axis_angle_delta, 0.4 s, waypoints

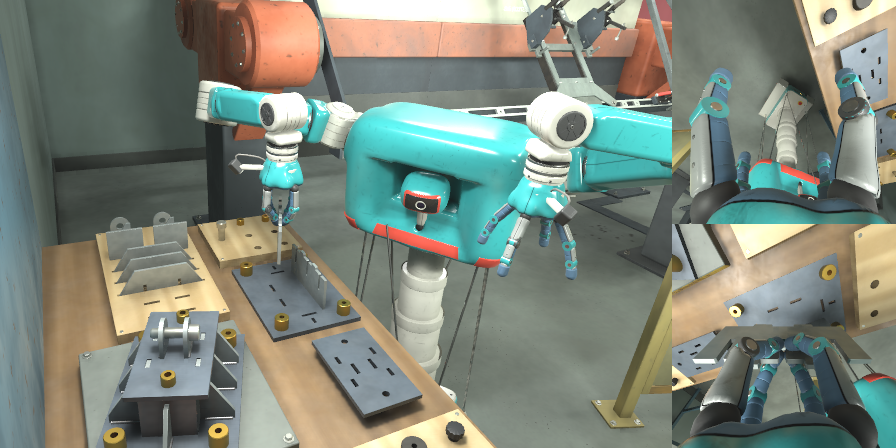R 428 -176 171, 0 0 -100, -99 15 0, 5, tips 0 -10 123, 10 0 122, 0 9 123, -9 0 122. L 420 287 242, 0 0 -100, 98 -22 0, 126, tips 0 73 123, 73 0 123, 0 -73 123, -73 0 123. Base. Camera 1209 378 616, -79 -43 -43, -51 86 7

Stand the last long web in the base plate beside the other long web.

right position: 0.0 0.0 -7.2; rotation: 0.00 0.01 1.00 16.9; gripper: 0.0; thumb: 0.0 2.2 -1.6; index: -2.9 0.0 -2.4; middle: 0.0 -3.2 -2.7; ring: 3.1 0.0 -2.6
left position: 0.0 0.0 0.0; rotation: -0.07 -1.00 0.03 0.1
base: 0.0 0.0 0.0
